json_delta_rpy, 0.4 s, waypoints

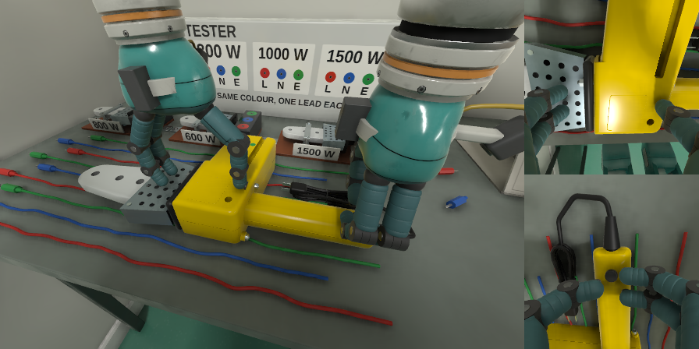R 363 -49 58, 7 1 -100, -100 -2 -7, 14, tips 0 -16 129, 12 15 131, -12 15 130. L 366 145 77, 1 -8 -100, 0 -100 8, 90, tips 0 54 145, 12 -53 147, -12 -53 147. Base. Head 14 40. Camera 190 20 245, 75 18 -64, 23 -97 0

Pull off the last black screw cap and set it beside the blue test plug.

{"right": {"position": {"x": 0.8, "y": 0.5, "z": -6.5}, "rotation": {"roll": 0.2, "pitch": 0.3, "yaw": 0.0}, "thumb": {"thumb_x": 0.0, "thumb_y": 0.2, "thumb_z": -0.3}, "index": {"index_x": 0.0, "index_y": -0.3, "index_z": -0.2}, "middle": {"middle_x": 0.0, "middle_y": -0.2, "middle_z": 0.1}}, "left": {"position": {"x": -3.8, "y": 3.6, "z": -15.9}, "rotation": {"roll": 4.1, "pitch": 1.0, "yaw": -0.1}, "grip": 0.60, "thumb": {"thumb_x": 0.0, "thumb_y": -7.3, "thumb_z": 1.6}, "index": {"index_x": 0.0, "index_y": -0.4, "index_z": 0.0}, "middle": {"middle_x": 0.0, "middle_y": -0.4, "middle_z": 0.0}}, "base": {"forward": -0.1, "left": 0.0, "turn_left": 0.0}}
